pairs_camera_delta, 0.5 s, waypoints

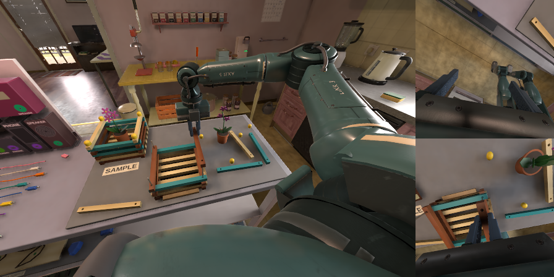R -51 -24 538, 1 77 64, 97 -15 17, 15. L -445 263 190, 0 74 68, 86 -35 38, 110. Base. Head -31 43. Camera 512, 0 -73 -68

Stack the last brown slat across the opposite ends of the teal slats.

R: position x=-1 y=+10 z=+9 rotation rx=+0.1 ry=+0.0 rz=+0.0 grip=-15 | L: position x=+0 y=+0 z=+0 | base forward=+0 left=+0 turn_left=+0.0 | head pan=-0.1 tilt=+0.0
